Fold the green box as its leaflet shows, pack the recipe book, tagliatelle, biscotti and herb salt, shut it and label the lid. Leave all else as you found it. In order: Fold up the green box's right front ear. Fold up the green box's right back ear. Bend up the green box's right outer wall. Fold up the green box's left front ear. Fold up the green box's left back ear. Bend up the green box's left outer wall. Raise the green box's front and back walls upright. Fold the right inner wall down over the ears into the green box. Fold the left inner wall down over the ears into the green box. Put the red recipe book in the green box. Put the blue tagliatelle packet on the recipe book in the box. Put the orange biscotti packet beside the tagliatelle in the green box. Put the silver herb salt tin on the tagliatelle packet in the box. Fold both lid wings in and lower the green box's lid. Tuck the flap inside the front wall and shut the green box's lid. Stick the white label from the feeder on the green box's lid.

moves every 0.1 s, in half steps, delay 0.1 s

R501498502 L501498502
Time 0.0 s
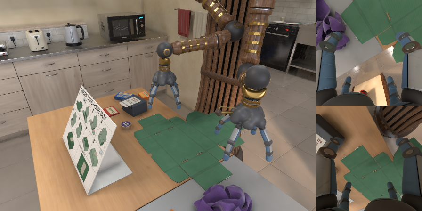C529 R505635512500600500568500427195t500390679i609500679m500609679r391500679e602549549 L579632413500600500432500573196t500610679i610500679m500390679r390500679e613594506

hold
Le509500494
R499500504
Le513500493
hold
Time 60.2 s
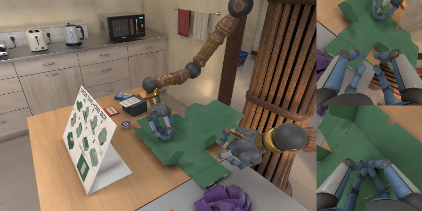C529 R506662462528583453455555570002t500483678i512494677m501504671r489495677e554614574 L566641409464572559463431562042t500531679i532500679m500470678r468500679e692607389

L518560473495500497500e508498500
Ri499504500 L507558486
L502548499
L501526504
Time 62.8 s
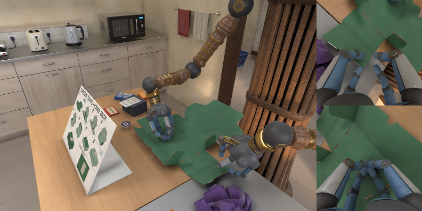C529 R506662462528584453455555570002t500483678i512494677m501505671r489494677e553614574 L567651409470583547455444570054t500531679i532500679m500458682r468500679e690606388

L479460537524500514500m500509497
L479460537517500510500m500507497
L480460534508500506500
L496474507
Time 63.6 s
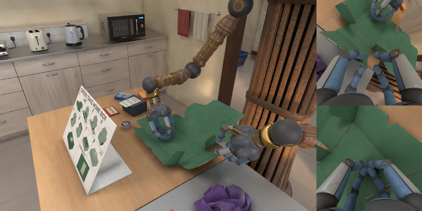C529 R506663462528584453455555570002t500483678i512494677m500504671r489494677e553614574 L566641411463572558461431561040t500531679i532500679m500472677r468500679e693608391

Rm499507504 L522560465495500497500m500498501
L512560482m499497501
Rr500505500 L503552495m499497501
L501534504
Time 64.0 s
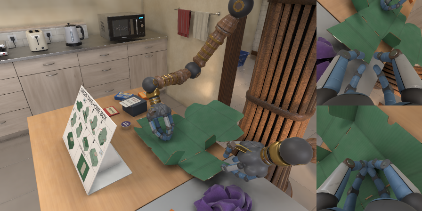C529 R506663462528584453455555571002t500483678i512494677m500504671r488494677e553614574 L570652404463574557460433562041t500531679i532500679m500471678r468500679e695608393

L501514502498500499500
hold
hold
Ri499502501r501505501
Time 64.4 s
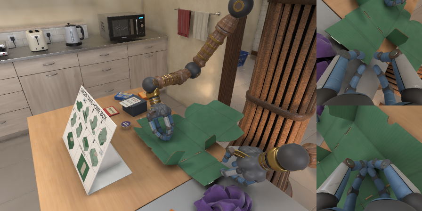C529 R506663462528584453455555571002t500483678i511494677m500504671r488494676e553614574 L570657404464574556460433563043t500531679i532500679m500469679r468500679e695609394

L496500509
Rm499507504 L485500529502500501500e488504501
L474500544504500501500
L472500549504500501500
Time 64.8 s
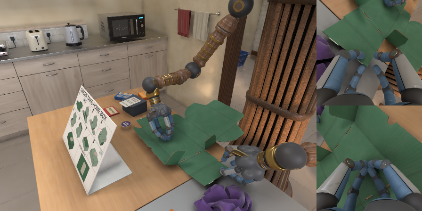C529 R506662462528584453455555570003t500482679i512494677m501505671r489494677e553614574 L568657407464574557460433562043t500531679i532500679m500469679r468500679e694610394

L472494549503500503500
L473480546503500503500m500499501
Ri500503500 L475464540m500499500
L479450537496500499500
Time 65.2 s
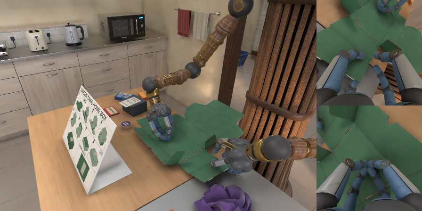C529 R506662462529583453455555570003t500482679i512494678m501505671r489494677e553614574 L562655418463572559461431561043t500531679i532500679m500468679r468500679e690612397

Rt500503498 L477450539488500493500
Rm498507504 L470462541480500489500e440496483
L464472543476500486500m500503499
Ri499504500 L461482541473500484500
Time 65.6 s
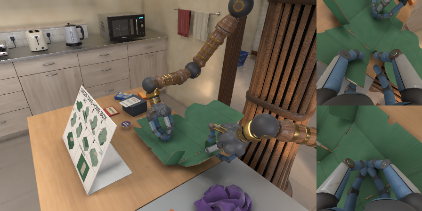C529 R506663462528584453455555570003t500482678i512494677m501505671r489494677e553614574 L556646425467579552458438566046t500531679i532500679m500466679r468500679e681612394

L462490537473500482500m501504499
L462494535473500484500m501504499
L463498533473500484500m501505499
L463500533471500483500m502505499e393462481
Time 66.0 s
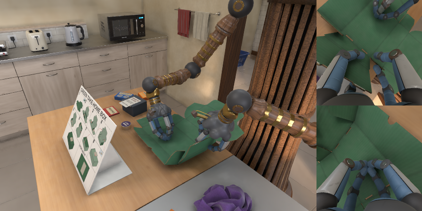C529 R506663462529584453455555570003t500482678i512494677m501505671r489494677e553614574 L548643433479591535451459577046t500531679i532500679m499466679r468500679e661607387

Rr500506500 L463502533471500483500m502505499e385450481
L461504533471500483500e381444488
L463508533469500483500m503506498e375440498
L464512535468500482500e372432507
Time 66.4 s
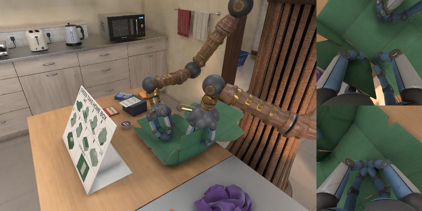C529 R506663462528584453455555570003t500482678i512493677m501504671r489494677e553614574 L539644440495599510446488584046t500531679i532500679m499466680r468500679e629593383

L464518535466500482500e373436530
L465522532466500482500m503507497e384452554
L473506501488500493500m504508497
L480482458520500511500
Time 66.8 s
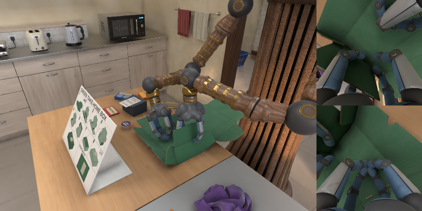C529 R506663462528584453455555570003t500482678i512493677m501504671r489494677e553614574 L533648445508599488447515583046t500531679i532500679m498466680r468500679e608583389

L497474433537500523500m504508497
Ri500505500 L511476433540500525500m503507497e619532441
L519478441540500525500e621534456
L527476445537500523500m501504498e625538471
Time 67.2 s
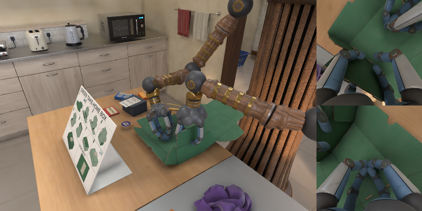C529 R506663462528584453455555571003t500482678i512493677m501504671r489494676e554614574 L532642434493599511447487584041t500531679i532500679m502471678r468500679e631589377

L533472446537500521500m501503499e621540487
L535464443532500518500m500502499e608532492
L538454440527500516500m499501500e589520493
Rr500506501 L536442443520500511500m498499500e563502487
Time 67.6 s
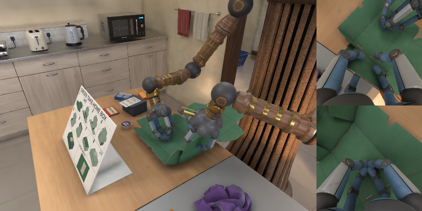C529 R506663462528584453455555570003t500482678i512493677m501504671r489494676e554614574 L537636424479592533451460578040t500531679i532500679m503472677r468500679e651595376

L530434451510500506500m498497501e536486480
L523434461504500501500m498496501e514476474
L518442473m499497501e502472475
L510462485
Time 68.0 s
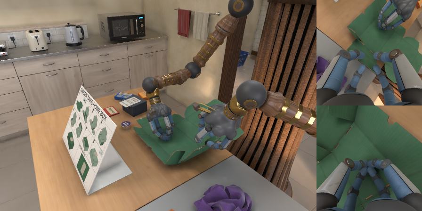C529 R506663462528584453455555570003t500482678i512493677m501504671r489494676e553614574 L545620412472586542453450573042t500531679i532500679m500470678r468500679e662592371

L505486495
hold
hold
hold
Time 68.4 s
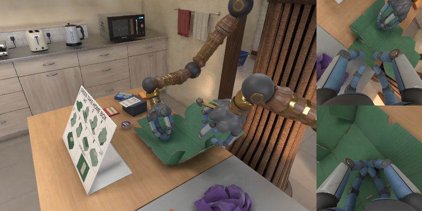C529 R506663462528584453455555570003t500482678i512493677m501504671r489494677e553614574 L546617411473587542453450573043t500531679i532500679m500469678r468500679e662591370

R516498490502500499500 L516502475t500497500i496500500m500503500r504500500
R530482480507500502500 L534504448t500495500i495500500m500504500r505500500
R553482459512500507500e491500482 L543504435i495500500r506500500e545496492
R572490446520500511500t500511494i485500491m499487492r515502490e486498471 L545504434t500495500i495500500m500504500r506500500e543492491
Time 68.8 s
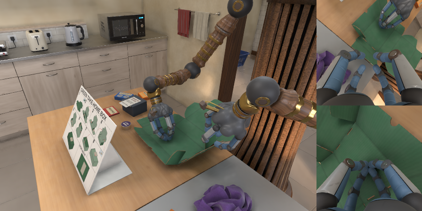C529 R509661460528585455454552572007t500484677i513497678m500510675r488499678e553614573 L549618405473587542453450573039t500529679i529500679m500471679r471500679e667592370

R580498442523500515500t500520486i471500478m499473479r529501477e482494455 L542504439t500495500i495500500m500504500r506500500e538492494
R579500440523500515500t500522484i468500474m499470475r532501473e477492446 L536504447i495500499m500504500r506500499
R575500441523500515500t500515490i477500483m499479484r523501483e471488437 L521502470t500495500i494500499m500504500r506500499
R569500442520498513500t500508495i486500491m499488492r514501491e471486431 Lt500495500i495500500m500504500r506500500
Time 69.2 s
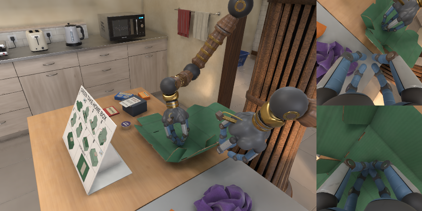C529 R525661448519594470450535579000t500488675i509498675m500508673r491499675e550613564 L558619391473586542454450573028t500523679i524500679m500475679r477500679e676591369

R553502451515498509500t500502499i494501497m499496498r506500497e477486438 Lt500495500i496500500m500505500
R538504457508500506500t500497502i502501502m500503503r498500502e482488447 L499500504t500495500i496500500m500505500r505500500
R532502456503500503500m500503502e487488452 Lt500495500i495500500m500505500r506500500
R533500452e491490451 Lt500495500i495500500m500505500r506500500
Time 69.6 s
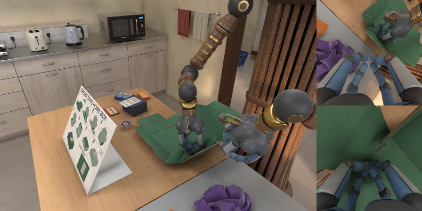C529 R537661437511598482447521582004t500486676i511498677m500510674r489499677e545611551 L559619390473587542453450573018t500517679i518500679m500480679r483500679e677590369

R534500448t500506498i492501496m500493497r509500496e491490451 Lt500495500i495500500m500505500r506500500
R536500447t500517491i476501484m500476486r525500484e493488450 Lt500495500i495500500m500505500r506500499
R532500450t500526483i463501471m500464473r537500471e495488452 Lt500495500i495500500m500505500r507500499
R530500457t500526483i463501470m500463472r538500470e497490457 Lt500494500i494500500m500506500
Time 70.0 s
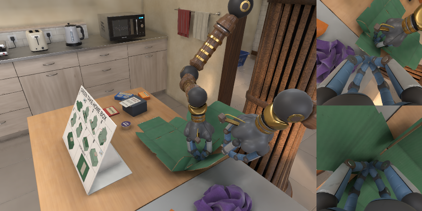C529 R546661423511598483447520582001t500489676i510499677m500509675r491499677e543607537 L559619390473587542453450573007t500512680i513500680m500486679r489499680e677590369

R518500475i463501470 Lt500494499i493500499m500507499
Rt500525483i463501471m500464473r538500470 Lm500508498
Rt500526483i462501471m500463472 Lt500493496i492501496m500508496r509501495
Ri462501470r539501469 Lr508501496
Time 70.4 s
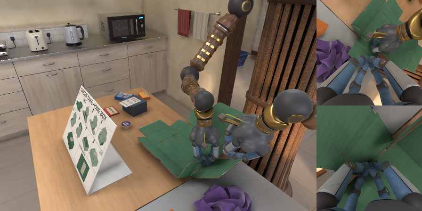C529 R549661418511598483447520582000t500490676i509499677m500508676r491499677e543607534 L559619390473587542453450573004t500510681i512499681m500487681r489499682e677590369

R501500504500500500500t500527482i461501469m500463471
Rm500462470 Li492500495r509500495
R494498510498500499500t500525482i463501470m500464472r538501470 Lm500508495
R471494531492498494500t500510491i481501484m500482486r519501484
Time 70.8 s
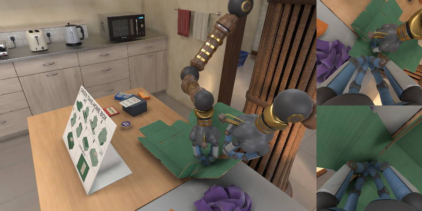C529 R549661419511598482447521582000t500490678i509499678m500508677r491499678e543607534 L559619390473587542453450573003t500510681i511499681m500487681r489499681e677590369

R449488551485496490500t500488499i513501499m500513499r486501499
R440482562480496487500t500476502i526501502m500526502r470501502e510516576
R438484564480496487500t500473503i527502502m500528503r474501502e509512572 Li492500496m500508496r508500495
R438484562482494486500i522501502m500524503r478501502
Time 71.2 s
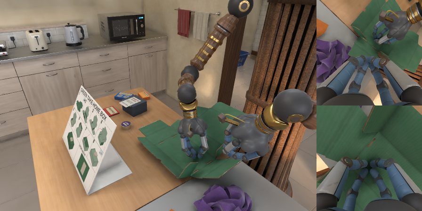C529 R536658430521593469447537577039t500469679i529500679m500527677r470500679e546611552 L559619390473587542453450573003t500510681i511499680m500487680r490499681e677590369

R438484562482494486500m500512501 Lt500494496
R438480564482496488500m500506501r495500500 Lm501508496
R443470565487496491500e495494543 L497498511500498500500r508500496
R447446564497498497500e472480536 L480496541501496502500t500495497i493500496
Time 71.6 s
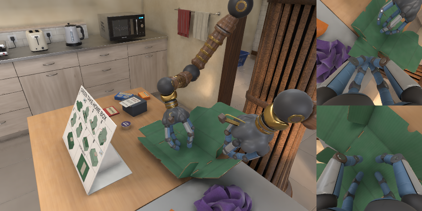C529 R524654442529586459449550570059t500460679i539500679m500539679r460500679e550613561 L559619390473587542453450573003t500510680i511499680m501487680r489498680e677590369

R449426563503500503500e463472531 L465498569502492501500i493499496r507499496
R449426563503500505500e460468529 L454506585502490501500
R437440560500498506500 L452520585503492503500m501507496
R418474549490498509500 L453542579
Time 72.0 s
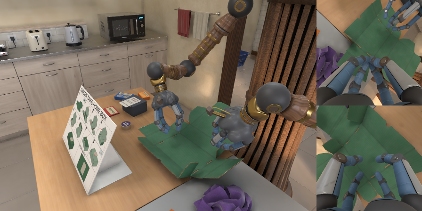C529 R511639455528587459447549569060t500460679i539500679m500540679r460500679e544609569 L550620405470586542450448569003t500510680i511499680m501487680r489498680e671594372

R404504536482498511500 L456562570e463528533
R398522527478498512500 L460572560i493500496e469526531
R401530524477500514500 L464578553t500496497e474528534
R416528520479500514500 L469584548r506499496e479530537
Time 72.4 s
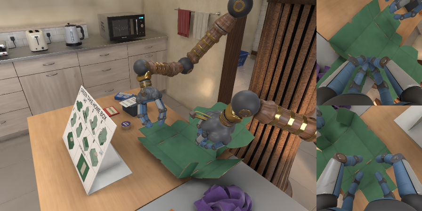C529 R487642463521582446441555560060t500460679i539500679m500540679r460500679e542606575 L539637421469585543449447568003t500510680i511499680m501487680r489498680e661602381

R438520515484500510500 L475586540e485528535
R467510507 L480586532i494500496e488524534
R492502502497502503500 L485580523e492520531
L495564512e496516524
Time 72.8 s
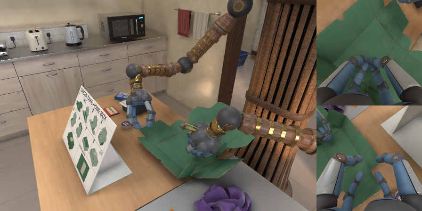C529 R477644464518578440439556555060t500460679i539500679m500540679r460500679e541606576 L533654428469585543449447568003t500510679i512499680m501487680r489498680e659606386

L501548504e500512516
L502536499e501508510
L504530499m500503498
Lt500495497i493498497r506497497
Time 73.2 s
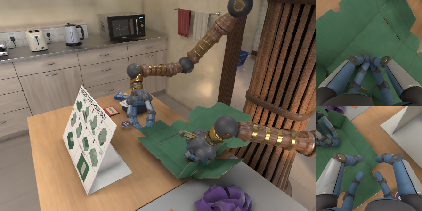C529 R478644464517578439439556555060t500460679i539500679m500540679r460500679e542606576 L533661428468585543450447568000t500512680i513502680m501492677r489501679e659609390

L501528502r505496498
R499500498 Li494497497m499500500r505495498
L499526504
hold
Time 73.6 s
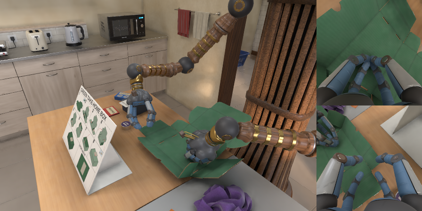C529 R478644464517578439439556555060t500460679i539500679m500540679r460500679e542606576 L533661428468584543450446568000t500513680i512504679m501493676r489503679e660609390

Lt500494496m499499500r505494498
R498498501 Lr504494498
R498498499
Lt500495497i495496497r504493498
hold
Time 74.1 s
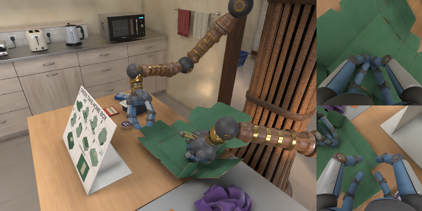C529 R478644464517578439439556555060t500460679i539500679m500540679r460500679e542606576 L533662428468584543450446568001t500513679i512504679m501493676r489503679e659609390

Lr504493498
hold
R494516493499498498500
R485538481499498496500 Li495495498m499499501
R482548472499498496500
R485548469499500496500
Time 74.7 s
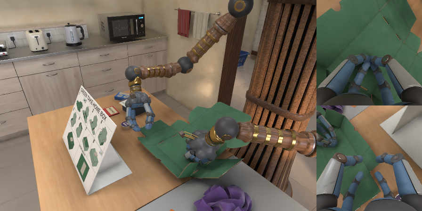C529 R476648462519577439439558555060t500460679i539500679m500540679r460500679e540605574 L533662428468584543450446568001t500513679i513504679m501493676r488503678e659609390

R500532467e488494478
R514512467498500501500 Li496495498
R515502477 Lm498498500
R508500492
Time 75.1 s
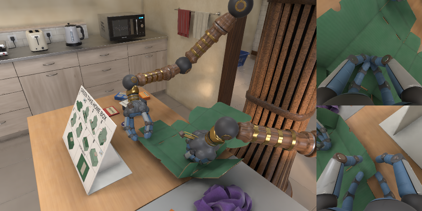C529 R476655455521576439440559554060t500460679i539500679m500540679r460500679e537604569 L533662428468584543450446568001t500513679i512504679m501493676r488503678e659609390

Lm498498501
hold
R500498500 Li496495498
R509484502
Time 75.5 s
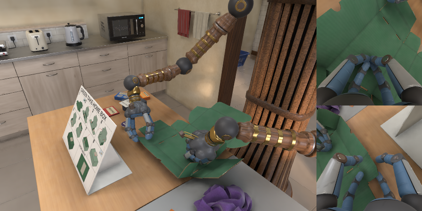C529 R477655454520576439440559554060t500460679i539500679m500540679r460500679e538605568 L533662428468584543450446568001t500513679i513503678m501493675r489503678e659609390

R524464504
R535452501505502503500
R543450491510502506500 Lm499498501
R548456477515504509500m500498499e498498501
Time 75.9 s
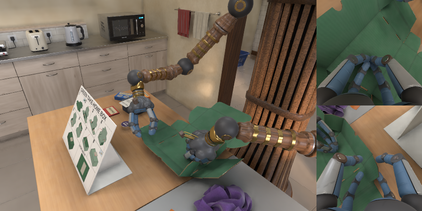C529 R483646454518579441439556556062t500460679i539500679m500542680r460500679e541606570 L533662428468584543450446568001t500513679i513503678m501493675r489503678e659609390

R550466464518506512500e490496492 Li497494498
R550478456520506513500m500497499e484494477
R546488448521506515500m500497499e478490464
R541500446521506515500m500497499e476486457
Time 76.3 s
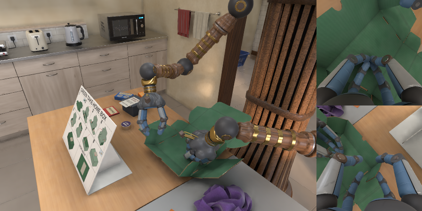C529 R493641446507587451437542566061t500460679i539500679m500541679r460500679e539606568 L533662428468584543450446568001t500513679i513503678m501492675r489503678e659609390

R536508447520506513500e476484450
R528514451516504512500m500496499e478486450
R522518457513504511500e484488455
R511514472
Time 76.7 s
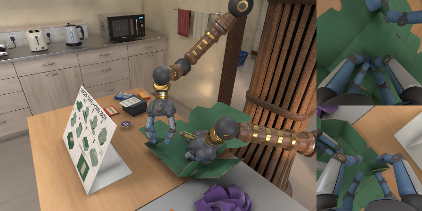C529 R499644436496593464437526573060t500460679i539500679m500540679r460500679e535603558 L533662428468584543450446568001t500513679i513503678m501492675r489503678e659609390

hold
R500500500500500500500m501499500
R501500502
hold
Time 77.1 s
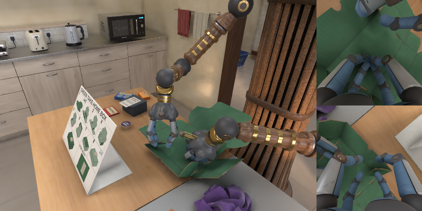C529 R500645433494594466437523574058t500460679i539500679m500538678r460500679e534602554 L533662428468584543450446568001t500513679i513503678m501492675r489503678e659609390

hold
Rm500501500
R500502500
Lm499497501
hold
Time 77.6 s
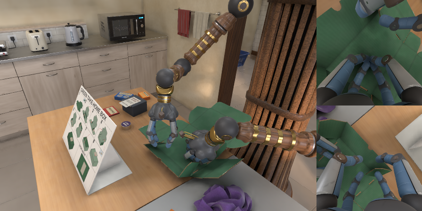C529 R500645433494594466437523574059t500460679i539500679m501538678r460500679e534602554 L533662428468584543450446568001t500513679i513503678m501492675r489503678e659609390

Rm499501501
Rm499502501 Lr504493499
R500498506
R497482526495498497500
R491466546490496492500
R487454561487496491500e509506551
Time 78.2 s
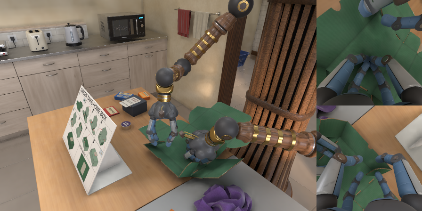C529 R500644435495593465437525573060t500460679i539500679m500540679r460500679e535603557 L533662428468584543450446568001t500513679i513503678m501492674r489502678e659609390

R489452569489496489500e511504555
R503466580493498481500e518508551
R518488590499500471500e525512547
R530510596505500464500m500499499
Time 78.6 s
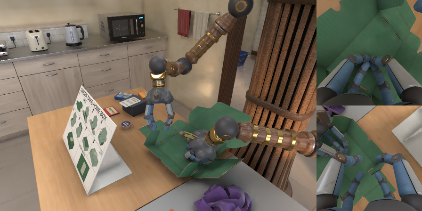C529 R499634450505590457438536569061t500460679i539500679m500540679r460500679e538605569 L533662428468584543450446568002t500513679i513503678m501492675r489502678e659609390

R538526597510500460500
R545532598511500458500e521504540
R547532597511498456500e495478568
R543532598511498458500e474452590
